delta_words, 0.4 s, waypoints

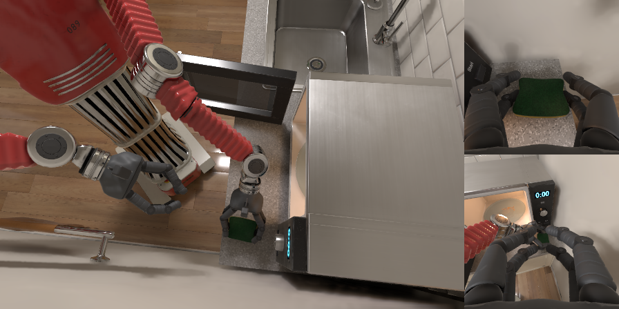R -145 543 95, 80 53 -28, -34 0 -94, 14, tips 18 -15 146, 18 15 146, -18 15 147, -18 -15 146. L -9 811 31, -16 64 -75, -98 0 21, 68, tips 18 42 147, 18 -42 146, -18 -42 147, -18 42 147. Camera 867, -4 94 33, 100 4 0

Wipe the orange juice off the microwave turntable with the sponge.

R right 0 open 1t500500500i500500500m500501500r500500500 L right 23 up 13 away 57 tipaway 10 cw 9 tipright 3 open 2t500501500i500499500m500507500r500494500
